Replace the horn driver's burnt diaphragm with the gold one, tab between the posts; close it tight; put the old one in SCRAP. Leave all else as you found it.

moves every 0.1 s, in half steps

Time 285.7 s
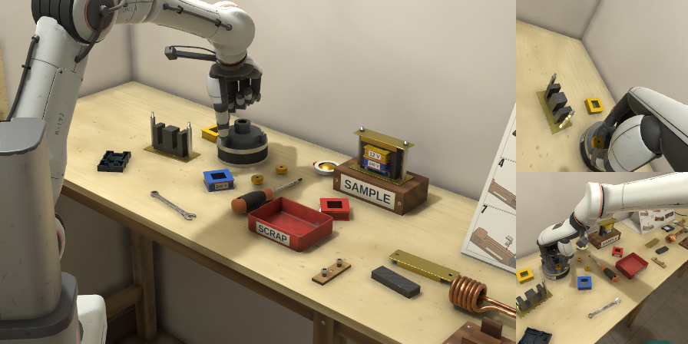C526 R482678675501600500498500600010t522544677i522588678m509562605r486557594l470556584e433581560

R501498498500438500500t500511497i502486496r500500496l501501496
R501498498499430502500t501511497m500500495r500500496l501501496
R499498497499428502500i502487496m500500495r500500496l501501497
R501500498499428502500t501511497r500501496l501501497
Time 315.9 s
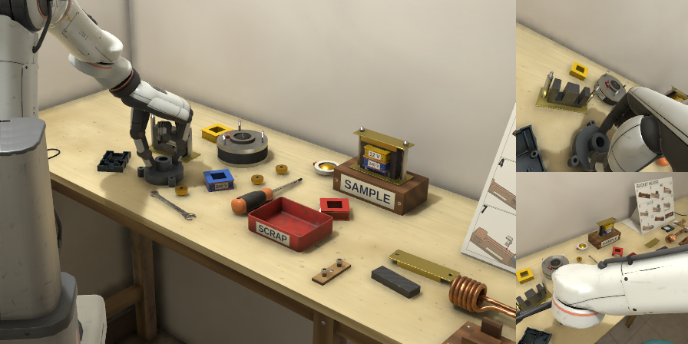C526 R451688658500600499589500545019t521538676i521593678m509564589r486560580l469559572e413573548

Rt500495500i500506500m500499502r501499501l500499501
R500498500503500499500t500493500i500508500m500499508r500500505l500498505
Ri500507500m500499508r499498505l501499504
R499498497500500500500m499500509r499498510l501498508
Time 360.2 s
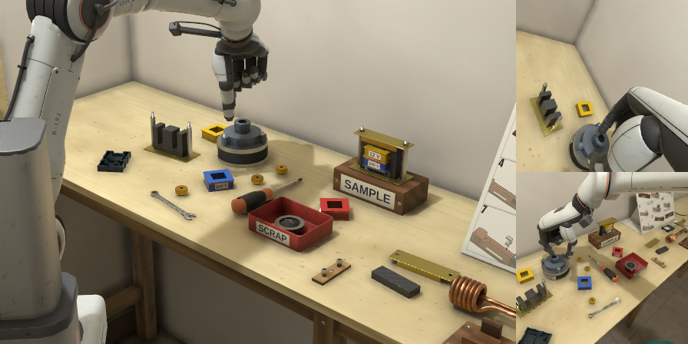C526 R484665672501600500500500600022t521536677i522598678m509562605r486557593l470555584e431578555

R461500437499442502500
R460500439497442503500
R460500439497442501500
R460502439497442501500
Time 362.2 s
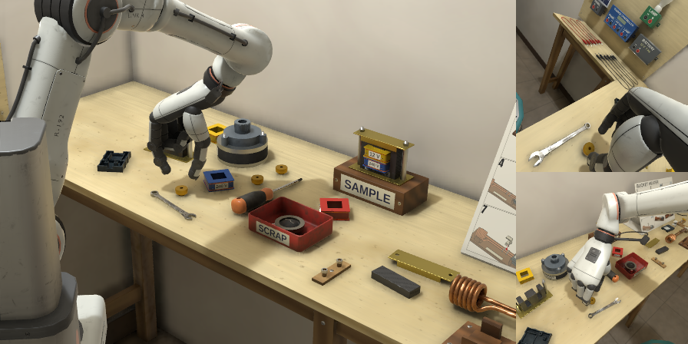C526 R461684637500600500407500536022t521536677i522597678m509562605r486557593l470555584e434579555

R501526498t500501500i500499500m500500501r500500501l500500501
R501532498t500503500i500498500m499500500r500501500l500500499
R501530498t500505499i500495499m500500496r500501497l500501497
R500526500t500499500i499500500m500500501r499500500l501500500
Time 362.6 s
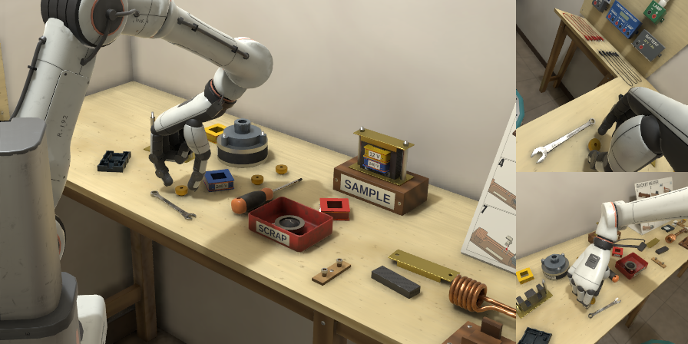C526 R461691637500600499407500536015t521541676i522594677m509562602r486557592l470556582e436581557

R500522500503500499500m500500502r500500501l500500501
R499514497
Rr500500501l500500501
Rt500499500
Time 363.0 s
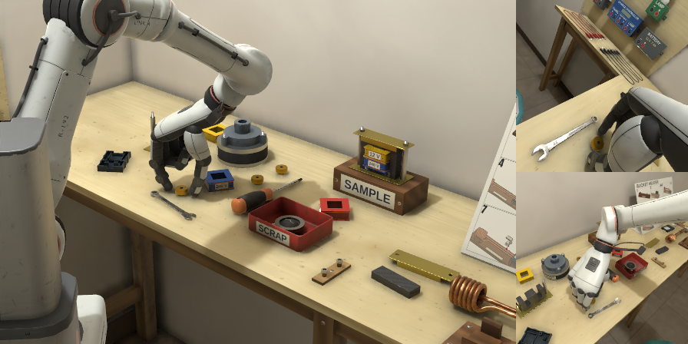C526 R461694637500600501407500536021t521537676i521597678m509562605r486557594l470555585e437581558

Ri500499500
Rt500502500i500498500
Rt500504500i500495500
R500500500t500504500
Rt500504500i500495500
Rt500504500i500495500
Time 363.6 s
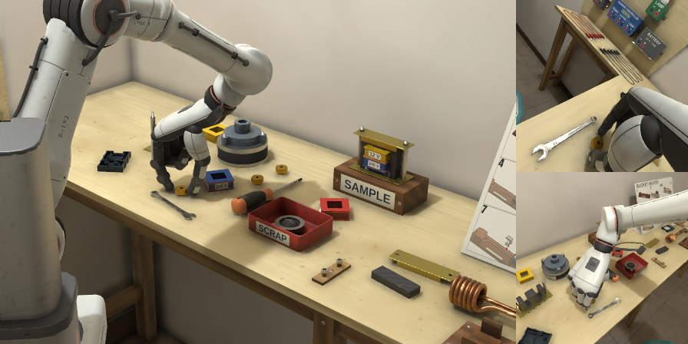C526 R461694637500600501407500536015t521542676i521593678m509562605r486557594l470555585e437581558

Ri500494500
Rt500503500i501494500
Rt500504500i501493499
Ri501493499
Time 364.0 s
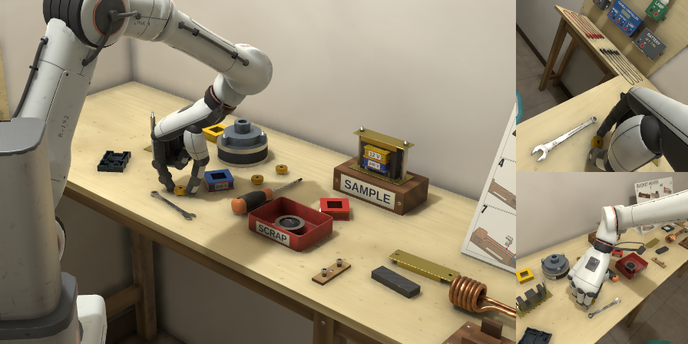C526 R461694637500600501407500536009t521545677i522589679m509562605r486557594l470555585e437581558

R501498498t500501500i500496499
R501492498t501505498i501493498m500500497r500500497l501500498
R499478497t501509497i501490497m500499495r500500496l501501496
R498460499t501511497r500500496
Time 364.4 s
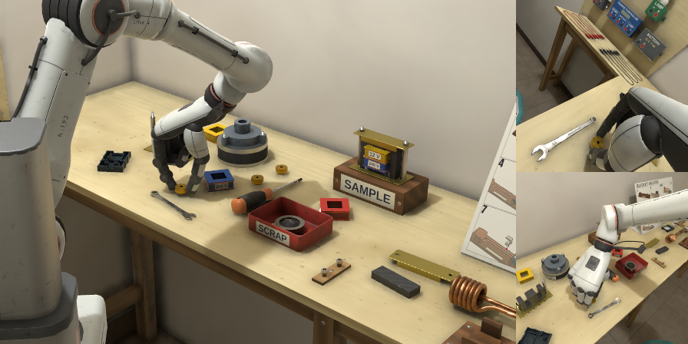C526 R461692637500600501407500536008t522545676i522587678m509562603r486557592l470556583e436581557

R498438499i501490497m500500495r500500496l501501496
R500420500m500500495r500500496l501501496
R503410505r500501496
R508412515497498501500m500500496r500501496l500501497
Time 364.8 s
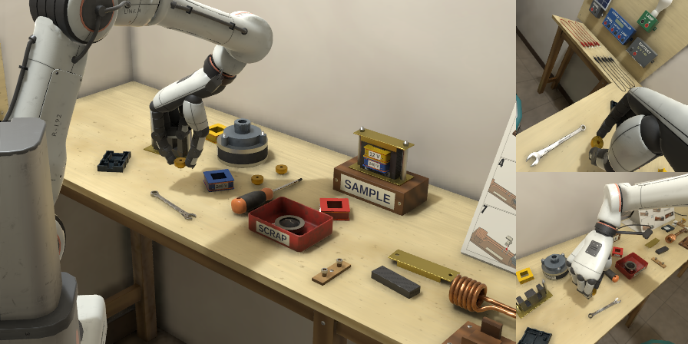C526 R462676638501600501407500536008t522545676i522587678m509562597r486557587l470557578e433578553

R522440543497494501500m500500496r500501496l500501497
R537470570500490500500
R544492585500488500500m500500496r500501496l500501497
R544498585498490499500
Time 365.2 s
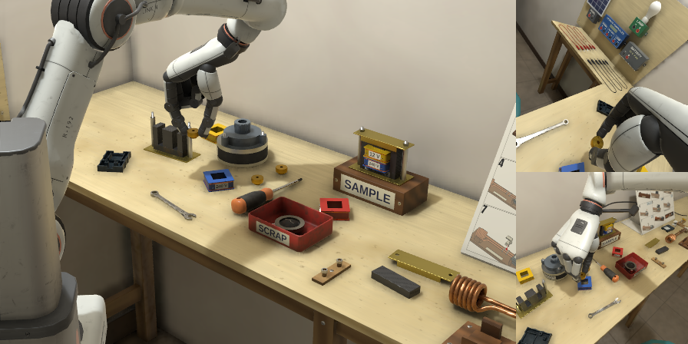C526 R469667651500600501405500530008t522545676i522587678m509562593r486558582l470558574e440585564

R540502578500490500500m500501497r499502498l500501498
R535502568502490501500
R532500558503492499500m500502498r499502499
R525500546501494498500
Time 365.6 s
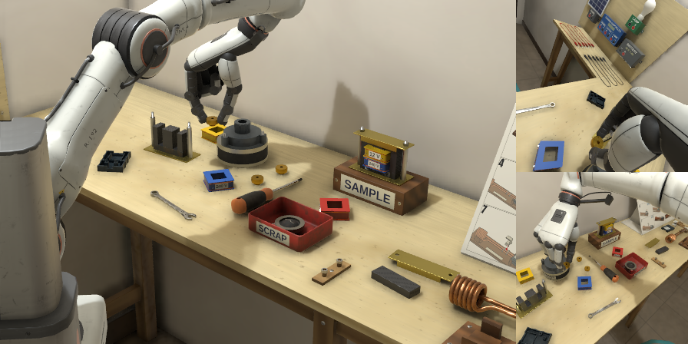C526 R477667666500600500403500524009t522545676i522587678m509563590r486560580l469559573e450602580

R520502538
R519502533503496499500
R516506528503496499500
R509520518
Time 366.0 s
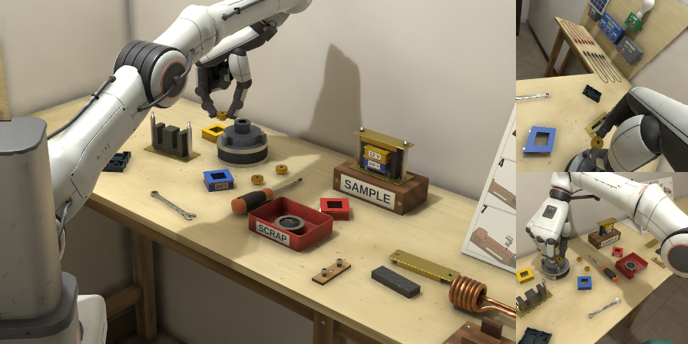C526 R482668674500600500402500521009t522545676i522587678m509564589r485560580l469559573e456618589

R501532509
R499530502
R498522499
R499510497
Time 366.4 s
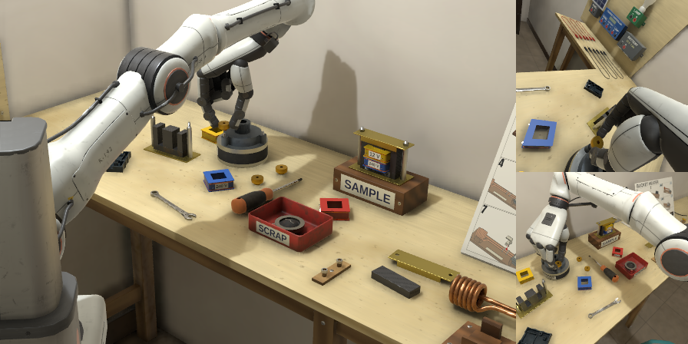C526 R482674675500600500402500521009t522545676i522587678m509564589r485560580l469559573e456620590

hold
hold
hold
R500502500
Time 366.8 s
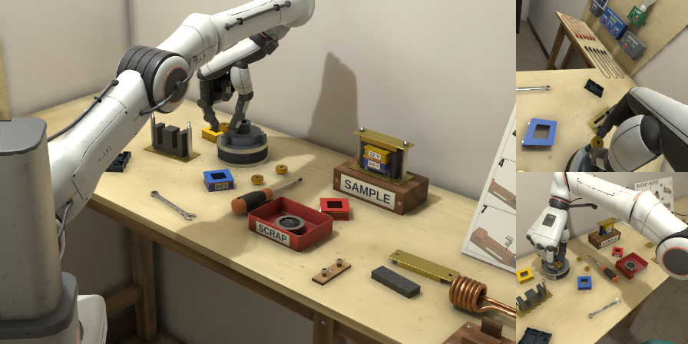C526 R482675675500600500402500521009t522545676i522587678m509564589r485560580l469559573e456619589

R500504500
R498504499
R496502499
R496502499
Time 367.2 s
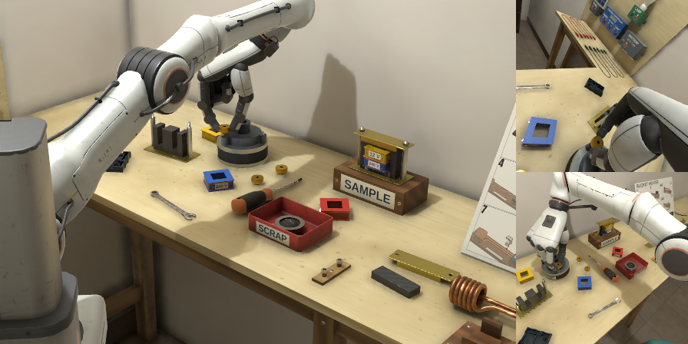C526 R482676676500600500402500521009t522545676i522587678m509564589r485560580l469559573e456620590

R496500499
R498498499
R500498500
R503500497
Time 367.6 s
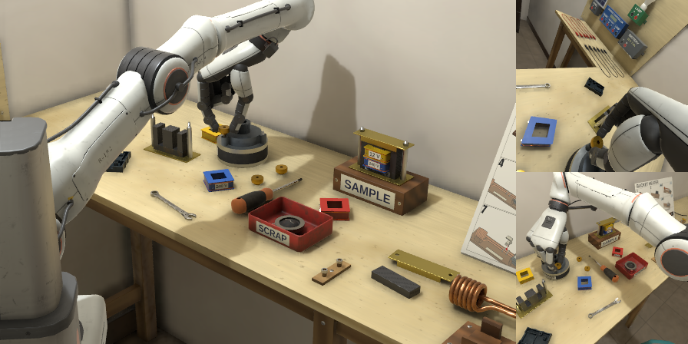C526 R482677676500600500402500521009t522545676i522587678m509564589r485560580l469559573e456620590

hold
R500498494
R496498492
R497500497
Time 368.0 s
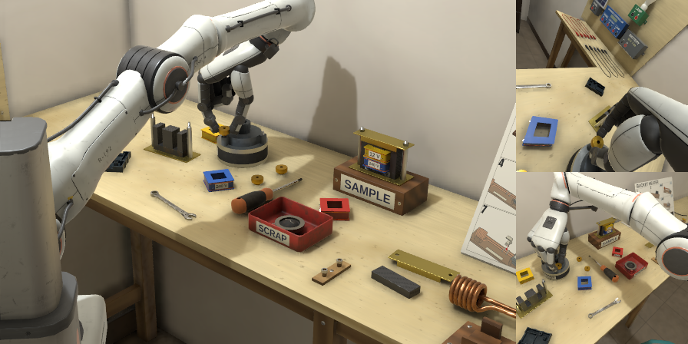C526 R482677675500600500402500521009t521546676i522587678m509564589r485560580l469559573e456619589

hold
R498502499
R498500499
hold
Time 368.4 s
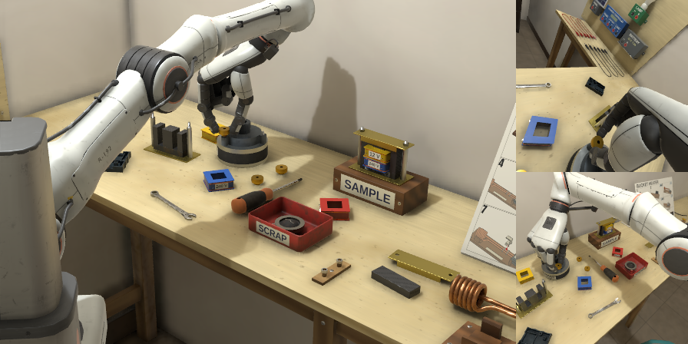C526 R482677675500600500402500521009t521546676i522587678m509564589r485560580l469559573e456619589

hold
R501500498500514500500t501512497i502489497r500501499
R500500500500532500500i502488497
R500500500502546501500
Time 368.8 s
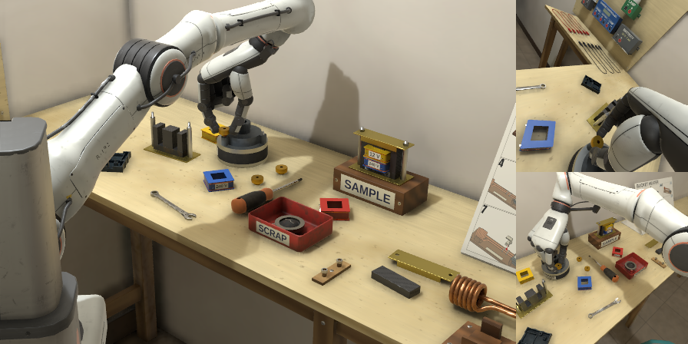C526 R482677676500600499405500532009t521546676i522587678m509564589r486561580l469559572e455614587

R501500498502556501500
R501500498502566501500
R499500497503570499500t501513496
R499500497504572499500
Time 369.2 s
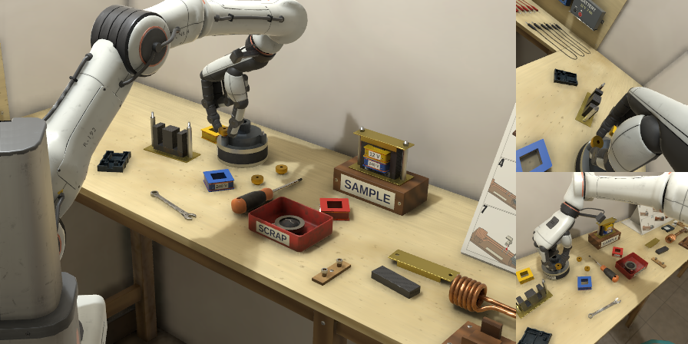C526 R482677675499600499430501571009t521545676i522586678m509564589r486561579l469559572e448597575

R499500497504574499500
R499500497503574499500
R499500497503574499500
R499498497503568499500
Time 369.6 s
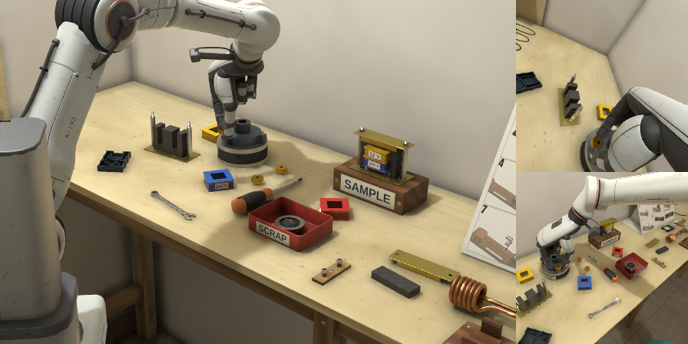C526 R482678675498600499478500598009t521545676i522586678m509564589r486561579l469559572e438584564

R497498497501560496500t502513497
R496500499501548496500
R498498499503538499500
R498498499501524498500
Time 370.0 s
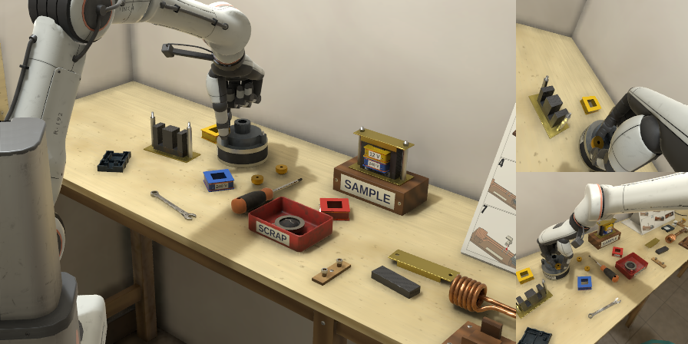C526 R482677675499600500516500599009t520545676i522586678m509564589r486561579l469559572e431579558

hold
Rt504513497i501489497
hold
Rt504512497i501490497
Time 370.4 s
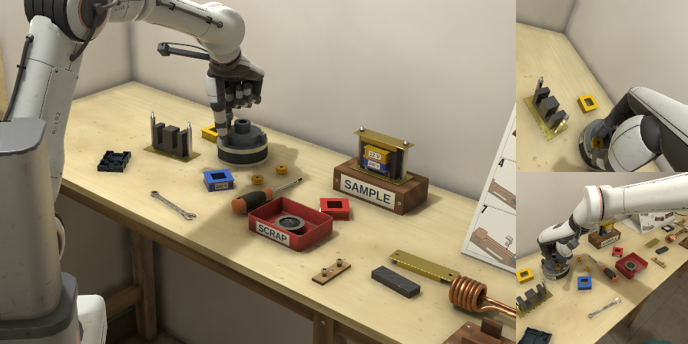C526 R482677675500600500520500598009t521545676i522586678m509564589r486561579l469559572e430579558

R498500499500494500500t501506499i501495499
R496500499500488500500t499500500i501500500
R496500499500474500500t499499500i500501500
R498500499500456500500t500498500i500502500
